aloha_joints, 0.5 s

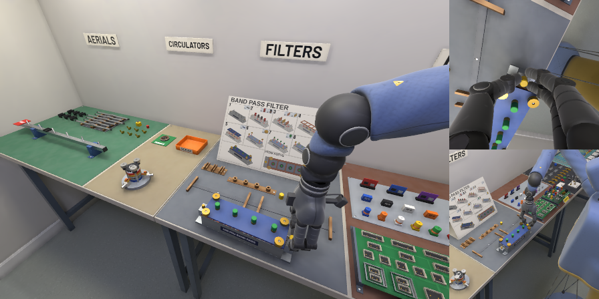R joints 120 27 -113 136 -64 15 5, 498 -59 71, -5 0 -100, -98 -21 5, 8, tips 0 -16 177, 15 11 177, -15 16 178. Torso joints 595. Camera 139 24 577, 78 27 -57, 32 -95 0
[2.093, 0.467, -1.967, 2.376, -1.123, 0.261, 0.086, 0.05, 0.000, -0.016, 0.177, 0.015, 0.011, 0.177, -0.015, 0.016, 0.178, 0.595]

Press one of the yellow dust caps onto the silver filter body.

[2.088, 0.464, -1.969, 2.375, -1.122, 0.254, 0.087, 0.03, 0.000, -0.015, 0.176, 0.015, 0.011, 0.177, -0.015, 0.013, 0.177, 0.595]
